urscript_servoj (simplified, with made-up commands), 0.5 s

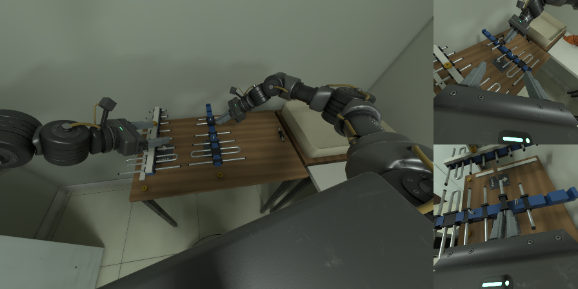R joints 67 48 -75 81 -49 24 -133, 610 -223 172, 18 78 -60, 98 -22 0, 6. L joints 69 38 -60 130 -56 -21 -79, 489 36 320, 36 -77 -53, -90 -43 0, 80. Torso joints 796. Base. Head -21 53. Camera 120 -26 684, 57 -21 -80, -35 -94 0
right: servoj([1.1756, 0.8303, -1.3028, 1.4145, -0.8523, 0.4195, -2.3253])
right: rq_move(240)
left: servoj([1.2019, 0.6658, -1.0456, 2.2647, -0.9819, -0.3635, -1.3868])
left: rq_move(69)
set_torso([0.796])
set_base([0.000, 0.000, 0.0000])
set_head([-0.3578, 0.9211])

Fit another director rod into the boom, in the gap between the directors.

right: servoj([1.1653, 0.8306, -1.3054, 1.4162, -0.8382, 0.4091, -2.3373])
right: rq_move(255)
